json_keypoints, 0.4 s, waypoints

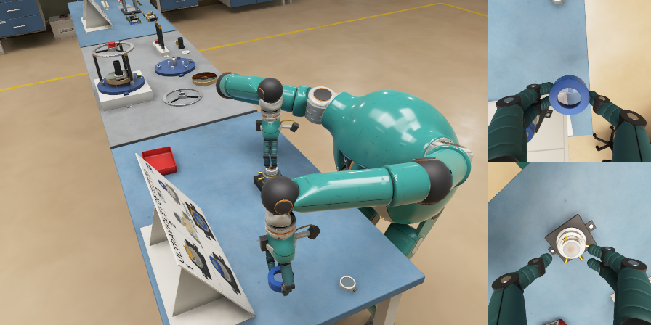R 349 -188 118, -1 0 -100, 69 72 0, 53, tips 0 -35 145, 12 35 146, -12 35 146. L 639 202 138, -1 0 -100, 40 92 0, 47, tips 0 33 145, 12 -31 147, -12 -31 146. Base. Camera 1011 641 861, -45 -68 -58, -81 59 -5
{"right": {"points": [349.5, -188.0, 237.9, 323.7, -213.8, 118.0, 373.8, -161.2, 117.9], "thumb": [0.0, -35.2, 145.3], "index": [11.5, 34.5, 146.2], "middle": [-11.5, 34.5, 146.2]}, "left": {"points": [639.9, 201.2, 257.9, 652.6, 232.5, 137.9, 625.8, 170.8, 137.8], "thumb": [0.0, 33.2, 144.9], "index": [11.5, -31.4, 146.7], "middle": [-11.5, -31.1, 146.4]}, "base": [0.0, 0.0, 0.000]}

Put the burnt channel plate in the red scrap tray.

{"right": {"points": [352.3, -187.5, 211.9, 333.7, -205.7, 92.0, 369.3, -168.4, 91.9], "thumb": [0.0, -26.5, 144.2], "index": [11.5, 26.9, 145.6], "middle": [-11.5, 26.9, 145.6]}, "left": {"points": [638.4, 200.2, 257.6, 648.8, 225.1, 137.7, 627.8, 176.8, 137.4], "thumb": [0.0, 2.2, 133.7], "index": [11.5, -6.2, 139.4], "middle": [-11.5, -6.8, 139.2]}, "base": [0.1, 0.0, 0.000]}
